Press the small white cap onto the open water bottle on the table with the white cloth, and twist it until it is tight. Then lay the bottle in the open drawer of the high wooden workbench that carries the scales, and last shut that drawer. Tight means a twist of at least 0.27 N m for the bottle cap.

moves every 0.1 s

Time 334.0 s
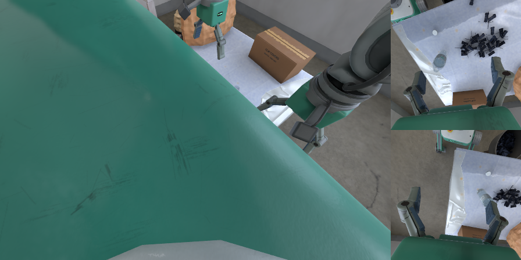C565 R553571285500600500441500581116e605490223 L511572363500600500441500581116e501453308 E554566

R500499499 L500498499
E490496
E465485
E432471
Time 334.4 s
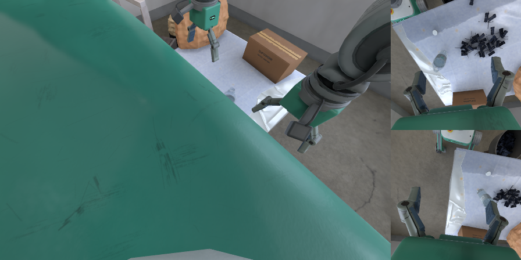C564 R550571288500600500435500576116e606490230 L502572363500600500435500576116e496454307 E550564

E401458
E383451
R500498498 E384451
E403459
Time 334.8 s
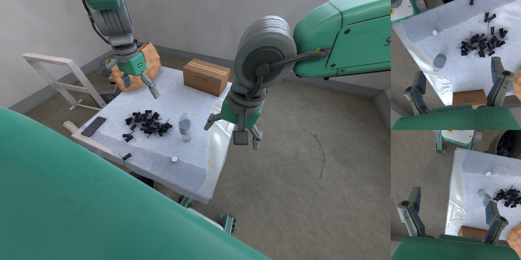C554 R525574300500600500410500544116e599493269 L452575350500600500410500544116e468457296 E527554

E437473
hold
hold
hold
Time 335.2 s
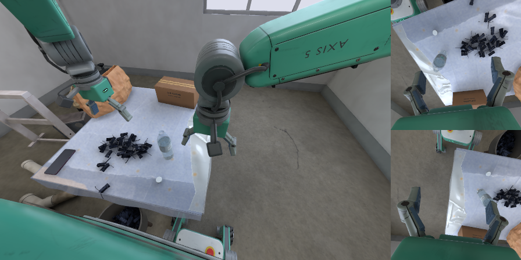C549 R510576302500600500403500524116e589495288 L427577334500600500403500524116e455458285 E514549

hold
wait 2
R498507504503498501500 L501499498500477500460
R494515509506495502500 L501499498500454500460e522510504
R491524514508492503500 L501498499500445500460e516508503
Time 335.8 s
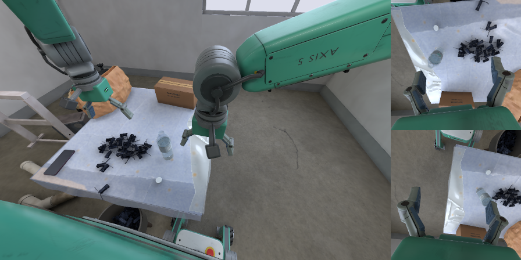C548 R509578303499600502402499522116e588496289 L427577334500600500400500502116e459460286 E514549

R489528518510490504500 L501498499500444500500e504503503
R488531518512489505500 L500498499500444500460e500501502
R488530517512489505500 L500498499500444500461e499501502
R489530515512489505500 L501498499500444500500e499501502
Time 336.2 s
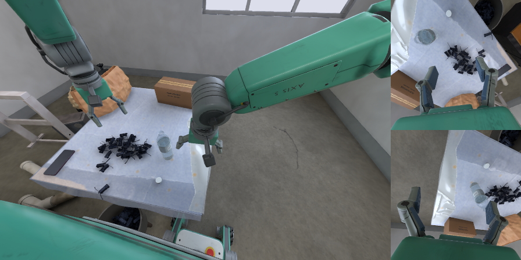C549 R503592311491598518401490504116e584502292 L427577334500600500438500422076e460461286 E514549

R490529515512489505500 L501498499500444500500e501501502
R490528514512489505500 L501499499500444500500e503503503
R490527513511490505500 L501499499500444500500e499501503
R490526512511490506500 L501498499500444500500e498500502
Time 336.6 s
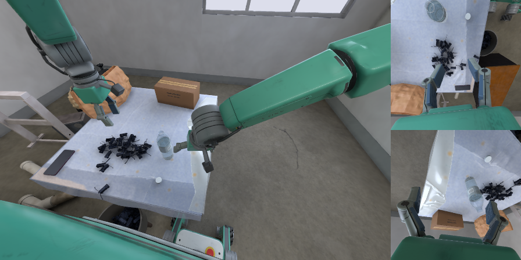C549 R499605318481593531402484487116e581510295 L427577334500600500514500401050e461461286 E514549

R490526513512489506500 L500498498500443500500e501501502
R491525512512489505500 L501498498500443500500e503503502
R491524512512489505500 L502500498500447501500e499501503
R490523512511489505500 L504509496500464501500
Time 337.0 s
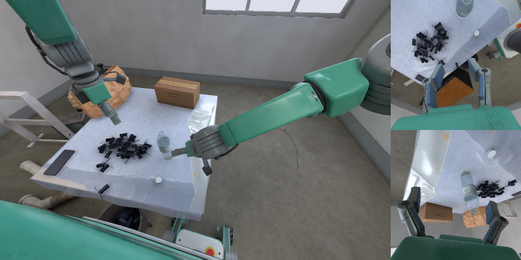C549 R494616323468585541407481468116e581521298 L427577334500600500581500442050e461461286 E514549

R490522512511489506500 L508520492500483500500
R490522511511489506500 L513533488501490500500
R491520511511490505500 L516540485501490500500
R491519511511490505500 L516544484501489500500
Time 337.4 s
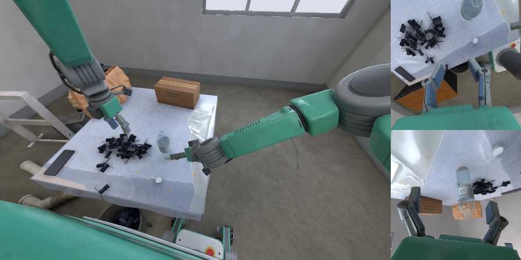C549 R489626328455575548415480451116e583536299 L432590330500600500592500461050e460465292 E514549

R490518511511489505500e510541496 L516545485502488499500
R490517511511488506500e510541494 L516546485502487499500e458519538
R490515511511489506500e508539493 L516546484502486498500
R489513511511489505500e508537491 L516546484502486498500
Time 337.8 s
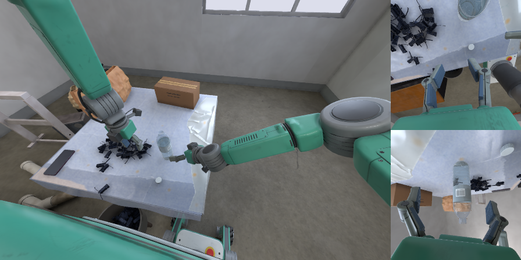C549 R485633334441564550426483435116e586551297 L439610324501600503598500479050e442473308 E514549

R489513510511489505500e506538490 L515546485501485498500
R490510511511488505500e505536489 L515545486501484498500
R491508510510488505500 L516545486502484498500
R490505510510488506500 L516545486501484498500
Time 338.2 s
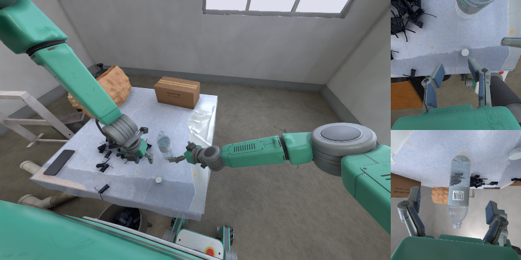C549 R480638338429552547439489421116e588566292 L446630318503600504600497501050e412498323 E514549

R490505508510488506500 L516545486500484499500
R492503507510488505500 L515546487498485500500
R493502505510489505500 L514545489497486501500e512556512
R495500502508491504500 L509537492498488502500e512542508
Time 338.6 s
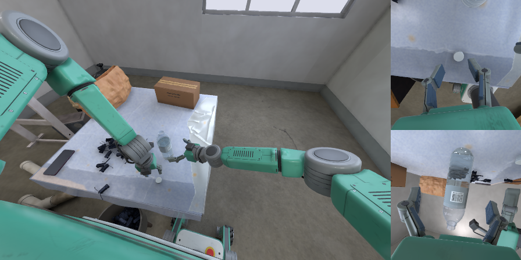C549 R476641342418540540455497411116e589581285 L452651313502600502597498524050e411524330 E514549

R498500500505494503500 L505525495498492502500e509528504
R499498500503497502500 L502512497499496501500e505513502
Le503503501
hold
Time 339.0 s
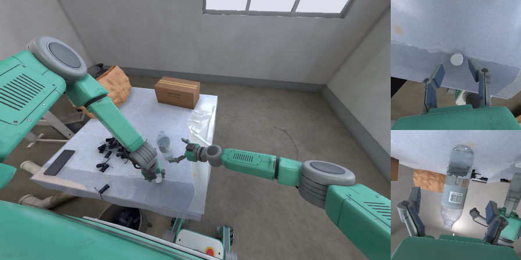C549 R475641342414536537460500408116e588588281 L453658312499600500595501531050e413532332 E514549

hold
hold
hold
R501497499 L500497499
R501496498
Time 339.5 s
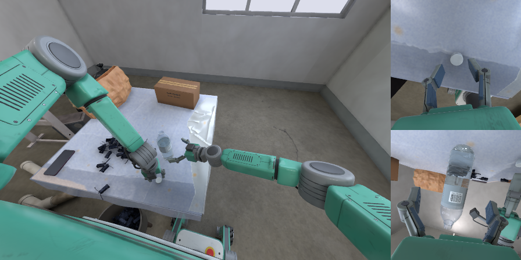C549 R475641342414536537460500408116e588588281 L453658312500600500595500531050e413532332 E514549

L501497499
hold
hold
hold
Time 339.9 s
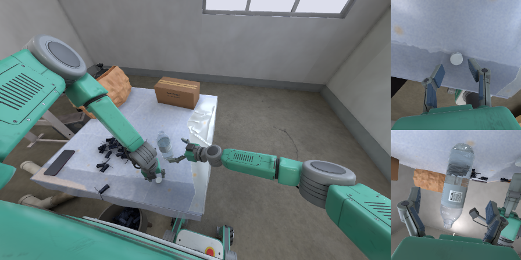C549 R475641342414536537460500408116e588587281 L453658312500600500595500531050e413532332 E514549

L500506499
L501514499
L501517499
L501516500500500499494
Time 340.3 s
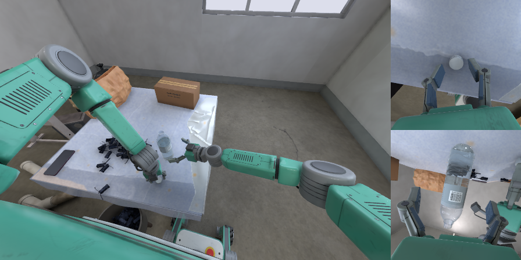C549 R475641342414536537460500408116e588587281 L453663312500600500595500531050e414537332 E514549

L501512499
L500507499
L500502499
hold
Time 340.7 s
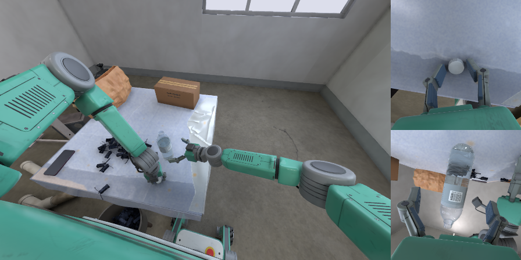C549 R475641342414536537460500408116e588587281 L453667312500600500595500531044e413540332 E514549

L501499499
L501499499500500500460
L501498499500500500460
L500498499501500500468
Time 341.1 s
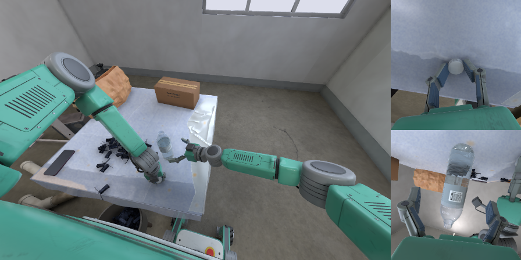C549 R475641342414536537460500408116e588587281 L454667312501600500595500531031e414541332 E514549

hold
hold
hold
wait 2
L500487499499500501500
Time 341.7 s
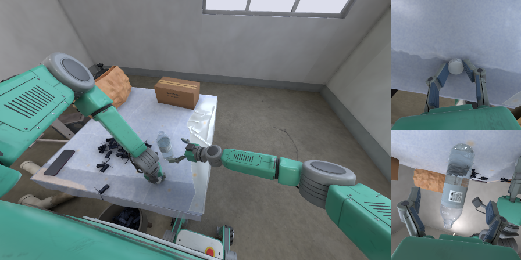C549 R475641342414536537460500408116e588587281 L453667312501600500595499531031e413541332 E514549

R499499500 L500474499
R489501504 L501460500e501462500
R478504508 L501453499500499501500e499454498
R469506511 L501449499500493501500e494453494
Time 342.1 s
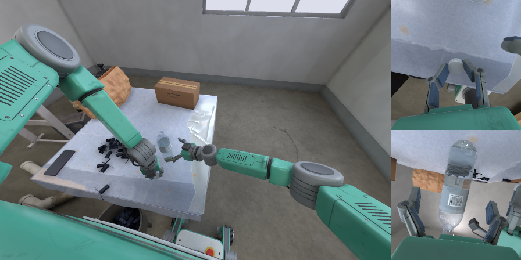C549 R470643344414536537460500408116e582589281 L454653312500600500595500532031e412527331 E514549

R468508513500500500467 L500449499500487501500e489456490
R473506510 L500448499500484500500e487455487
R482503507500500499460 L501447499500484500500e487455484
R492501503500501499460 L501448499500484500500
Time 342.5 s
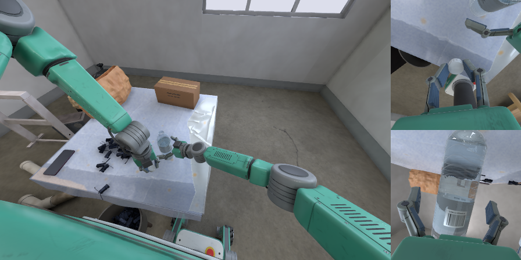C549 R459646349414536537461500408111e567591280 L454628312500600500585500553031e407508326 E514549

R499498501500501500460 L502448501499484501500
R501498499500500500460 L503449506499484501500
R501497499500500500476 L505451513500484500500
L506456522500483500500
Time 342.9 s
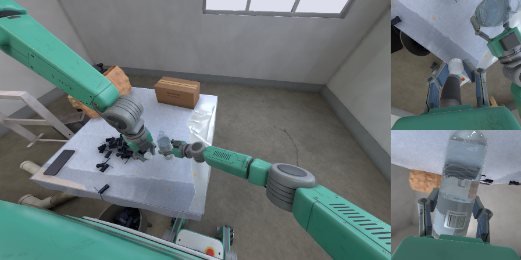C549 R459646349415536537460500408060e566591280 L455608316500600500570500571031e400490316 E514549

L507462530500483500500
L509471539500484500500
L510480544500484500500
L510489547500484500500
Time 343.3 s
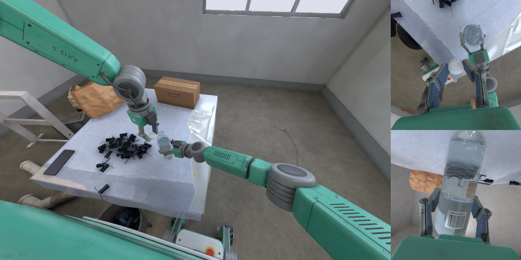C549 R459645349415537537460500408057e566591280 L458597333500600499551501586031e398486312 E514549

R501498499500500500494 L510494546500484500500
L509497538501484500500
L506498526501485501500
L503498512501491500500
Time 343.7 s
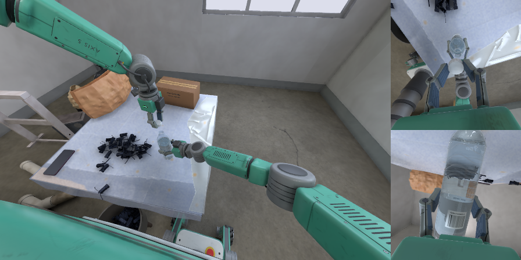C549 R459645349415537537460500408056e566591280 L461596348499600499531501595031e403489315 E514549

L501498503501497500500
hold
hold
hold
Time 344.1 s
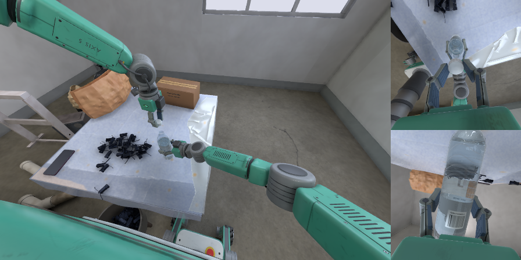C549 R459645349415536537460500408056e566591280 L461596348500600500531500595031e403489316 E514549

hold
hold
L501506500495500502500
L501515502490500503500
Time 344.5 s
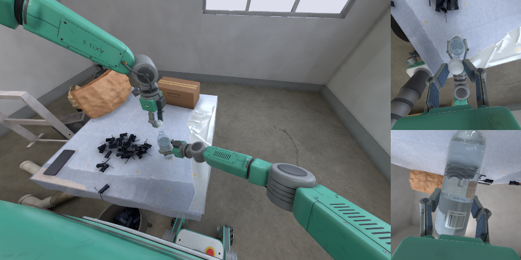C548 R459645349415537537460500408056e566591281 L461598349498600495531506595031e404490317 E514549

L501523503487500504500
L501525502488500504500
L502521501488500504500
L502515501489500504500
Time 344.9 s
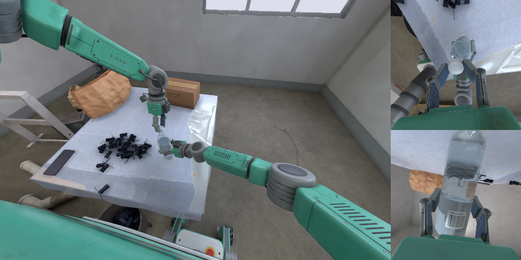C549 R459645349415537537460500408056e566591280 L461608350493597476530525592031e410501324 E514549

L501509500
L500506499
L500503498
L500503498500500500500
